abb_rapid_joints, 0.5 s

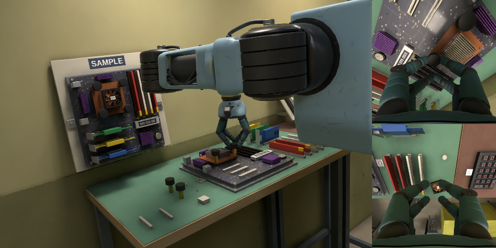R joints 100 82 -96 124 -87 92 -49, 385 -326 126, 0 0 -100, 0 -100 0, 16, tips 19 -16 131, 19 16 131, -19 16 131, -19 -17 131. L joints 90 11 -95 87 -90 84 113, 450 -27 73, 0 -1 -100, 80 61 0, 17, tips 19 17 130, 19 -17 131, -19 -4 126, -19 5 126. Torso joints 687. Base. Camera -227 592 350, 82 -54 -22, -57 -82 -11
T_ROB_R: MoveAbsJ [99.5,82.2,-95.7,123.5,-87.0,92.3,-48.8], vmax, fine, tool0;
T_ROB_R: g_MoveTo 16.1;
T_ROB_R: Set_thumb [18.6,-16.0,131.0];
T_ROB_R: Set_index [18.6,16.3,130.9];
T_ROB_R: Set_middle [-18.6,16.3,130.8];
T_ROB_R: Set_ring [-18.6,-16.5,130.7];
T_ROB_L: MoveAbsJ [90.1,11.3,-95.4,87.2,-90.0,84.0,113.1], vmax, fine, tool0;
T_ROB_L: g_MoveTo 17.2;
T_ROB_L: Set_thumb [18.6,16.5,130.0];
T_ROB_L: Set_index [18.6,-16.9,131.0];
T_ROB_L: Set_middle [-18.6,-4.2,126.0];
T_ROB_L: Set_ring [-18.6,5.2,126.1];
Set_torso [687.2];
Set_base [0.0,0.0,0.0];

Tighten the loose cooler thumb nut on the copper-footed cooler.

T_ROB_R: MoveAbsJ [99.5,82.1,-95.7,123.6,-87.0,92.3,-48.7], vmax, fine, tool0;
T_ROB_R: Set_thumb [18.4,-16.3,130.9];
T_ROB_R: Set_index [18.6,17.0,131.1];
T_ROB_R: Set_middle [-18.6,16.0,130.8];
T_ROB_R: Set_ring [-18.6,-16.0,130.5];
T_ROB_L: MoveAbsJ [90.1,13.0,-95.4,93.4,-90.6,84.2,37.8], vmax, fine, tool0;
T_ROB_L: g_MoveTo 2.3;
T_ROB_L: Set_thumb [18.7,-9.8,116.7];
T_ROB_L: Set_index [18.6,22.6,105.5];
T_ROB_L: Set_middle [-18.6,20.1,108.6];
T_ROB_L: Set_ring [-18.6,-20.3,108.8];
Set_base [0.0,0.1,0.0];
